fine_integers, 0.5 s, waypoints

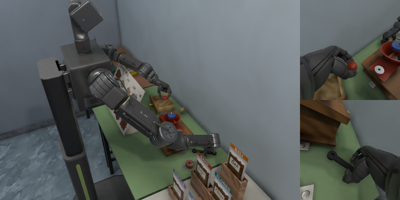R 542 -275 10, -8 6 -99, 61 79 0, 17, tips 14 18 90, 14 61 92, 6 36 62, -8 34 56, -18 33 50. L 474 59 192, -8 -37 -93, -97 23 0, 23, tips 12 -20 104, 20 -56 105, 5 -57 105, -9 -36 47, -18 -35 43. Base. Camera -102 -1066 1058, 32 76 -57, 91 -42 -5
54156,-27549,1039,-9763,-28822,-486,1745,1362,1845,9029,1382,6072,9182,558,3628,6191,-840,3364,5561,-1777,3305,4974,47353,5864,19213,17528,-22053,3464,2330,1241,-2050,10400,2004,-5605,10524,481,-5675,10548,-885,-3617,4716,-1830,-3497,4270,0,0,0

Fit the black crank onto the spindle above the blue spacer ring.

54107,-27456,-281,-9863,-28793,-476,1491,1362,2145,9029,1382,5771,9181,558,3700,6137,-843,3364,5569,-1753,3308,4981,47377,5871,19207,17520,-22046,3476,804,1241,-2850,10300,1890,-5195,10449,557,-5179,10343,-902,-3636,4690,-1797,-3496,4268,-1,-1,4
